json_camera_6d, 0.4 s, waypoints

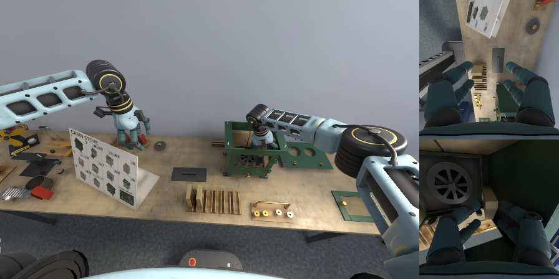R 259 53 707, 36 64 68, 93 -20 -30, 28, tips 19 -21 131, 19 22 131, -19 24 131, -19 -24 131. L -244 -3 524, 0 64 77, 6 -76 64, 55, tips 18 36 131, 19 -35 131, -19 -36 131, -19 36 131. Base. Camera 786, 0 -64 -77
{"right": {"position": [0.259, 0.053, 0.707], "rotation": [0.059, -0.747, 0.663, 0.932, -0.196, -0.304], "gripper": 0.028, "thumb": [0.019, -0.021, 0.131], "index": [0.019, 0.022, 0.131], "middle": [-0.019, 0.024, 0.131], "ring": [-0.019, -0.024, 0.131]}, "left": {"position": [-0.244, -0.003, 0.524], "rotation": [-0.998, -0.051, 0.040, 0.065, -0.765, 0.641], "gripper": 0.055, "thumb": [0.018, 0.036, 0.131], "index": [0.019, -0.035, 0.131], "middle": [-0.019, -0.036, 0.131], "ring": [-0.019, 0.036, 0.131]}, "base": [0.000, 0.000, 0.000]}

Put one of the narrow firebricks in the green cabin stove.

{"right": {"position": [0.273, 0.043, 0.694], "rotation": [0.061, -0.769, 0.637, 0.741, -0.392, -0.545], "gripper": 0.027, "thumb": [0.019, -0.021, 0.131], "index": [0.019, 0.022, 0.131], "middle": [-0.019, 0.022, 0.131], "ring": [-0.019, -0.021, 0.131]}, "left": {"position": [-0.245, -0.003, 0.524], "rotation": [-0.998, -0.051, 0.040, 0.065, -0.765, 0.640], "gripper": 0.054, "thumb": [0.018, 0.035, 0.131], "index": [0.019, -0.035, 0.131], "middle": [-0.019, -0.036, 0.131], "ring": [-0.019, 0.036, 0.131]}, "base": [0.000, 0.000, 0.000]}
